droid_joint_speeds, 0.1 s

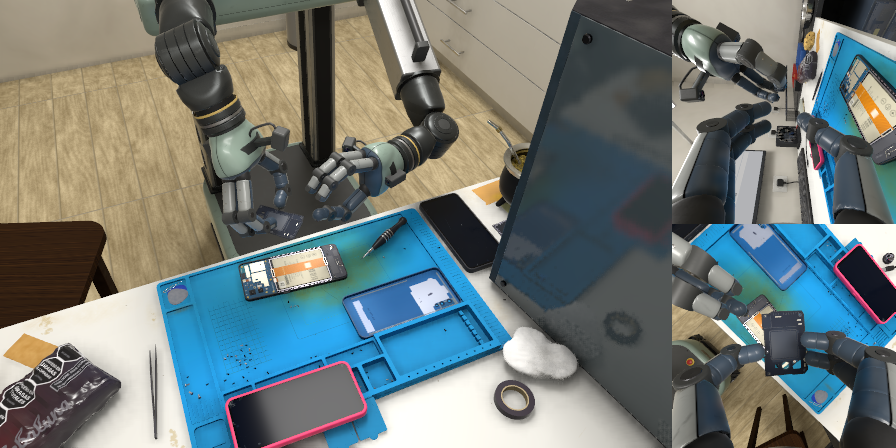R joints 10 88 164 19 -71 27, 708 -215 130, 34 25 -91, 74 -66 10, 37, tips 0 -28 129, 12 24 130, -12 29 131. L joints -8 67 207 101 -66 -115, 698 -141 129, 31 -95 0, 0 0 -100, 28, tips 0 23 145, 12 -22 147, -12 -22 147. Torso joints 624. Camera 1240 -338 660, -65 26 -71, 38 93 0

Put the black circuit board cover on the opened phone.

[0.00, 0.00, -0.003, 0.00, 0.00, 0.00, 0.83, 0.000, 0.000, 0.000, 0.000, 0.000, 0.000, 0.000, 0.000, 0.000, -0.04, -0.01, 0.015, 0.05, 0.02, 0.03, 0.78, 0.000, 0.000, 0.000, 0.000, 0.000, 0.000, 0.000, 0.000, 0.000, 0.000]
